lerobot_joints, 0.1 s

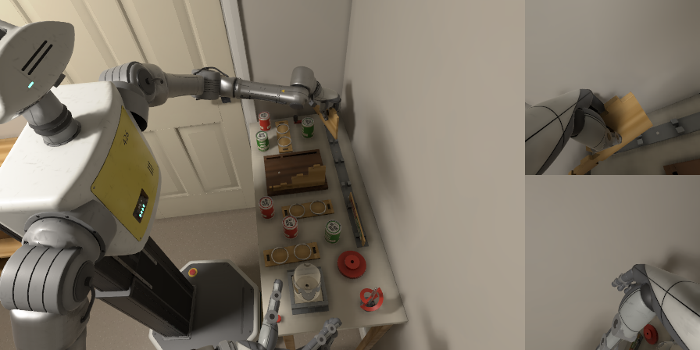R joints -13 35 20 136 -119 49 -83, 476 -255 1267, 54 84 1, 78 -49 -38, 104, tips 9 -10 133, 25 112 135, 7 113 135, -11 113 131. L joints 14 52 -20 86 31 -55 40, 634 550 958, 0 0 -100, -95 -31 1, 4, tips 17 -41 135, 25 -61 135, 7 -61 134, -11 -72 131. Torso joints 925. Base. Camera 464 -420 1894, -8 60 -80, 99 0 -11
{"right_j1.pos": -12.9, "right_j2.pos": 34.9, "right_j3.pos": 20.1, "right_j4.pos": 136.1, "right_j5.pos": -118.5, "right_j6.pos": 48.8, "right_j7.pos": -83.3, "right_grip.pos": 100, "right_thumb_x.pos": 8.8, "right_thumb_y.pos": -9.9, "right_thumb_z.pos": 133.1, "right_index_x.pos": 24.9, "right_index_y.pos": 112.2, "right_index_z.pos": 134.9, "right_middle_x.pos": 6.5, "right_middle_y.pos": 112.7, "right_middle_z.pos": 135.3, "right_ring_x.pos": -11.4, "right_ring_y.pos": 113.1, "right_ring_z.pos": 131.3, "left_j1.pos": 14.4, "left_j2.pos": 51.7, "left_j3.pos": -20.4, "left_j4.pos": 86.5, "left_j5.pos": 30.8, "left_j6.pos": -55.2, "left_j7.pos": 40.2, "left_grip.pos": 4, "left_thumb_x.pos": 16.9, "left_thumb_y.pos": -41.3, "left_thumb_z.pos": 135.0, "left_index_x.pos": 25.0, "left_index_y.pos": -61.3, "left_index_z.pos": 135.3, "left_middle_x.pos": 6.8, "left_middle_y.pos": -61.0, "left_middle_z.pos": 134.1, "left_ring_x.pos": -11.2, "left_ring_y.pos": -72.1, "left_ring_z.pos": 131.3, "t1.pos": 924.9, "forward.pos": 0.0, "left.pos": 0.0, "turn_left.pos": 0.0}

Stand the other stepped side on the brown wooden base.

{"right_j1.pos": -12.9, "right_j2.pos": 34.9, "right_j3.pos": 20.1, "right_j4.pos": 136.1, "right_j5.pos": -118.6, "right_j6.pos": 48.8, "right_j7.pos": -83.3, "right_grip.pos": 100, "right_thumb_x.pos": 8.8, "right_thumb_y.pos": -9.9, "right_thumb_z.pos": 133.1, "right_index_x.pos": 24.9, "right_index_y.pos": 112.2, "right_index_z.pos": 134.9, "right_middle_x.pos": 6.5, "right_middle_y.pos": 112.7, "right_middle_z.pos": 135.4, "right_ring_x.pos": -11.4, "right_ring_y.pos": 113.0, "right_ring_z.pos": 131.4, "left_j1.pos": 12.4, "left_j2.pos": 49.6, "left_j3.pos": -19.0, "left_j4.pos": 91.1, "left_j5.pos": 22.6, "left_j6.pos": -63.1, "left_j7.pos": 51.7, "left_grip.pos": 0, "left_thumb_x.pos": 20.8, "left_thumb_y.pos": -61.3, "left_thumb_z.pos": 127.6, "left_index_x.pos": 23.0, "left_index_y.pos": -49.9, "left_index_z.pos": 131.0, "left_middle_x.pos": 5.7, "left_middle_y.pos": -52.7, "left_middle_z.pos": 129.8, "left_ring_x.pos": -11.2, "left_ring_y.pos": -72.3, "left_ring_z.pos": 131.3, "t1.pos": 924.8, "forward.pos": 0.0, "left.pos": 0.0, "turn_left.pos": 0.0}
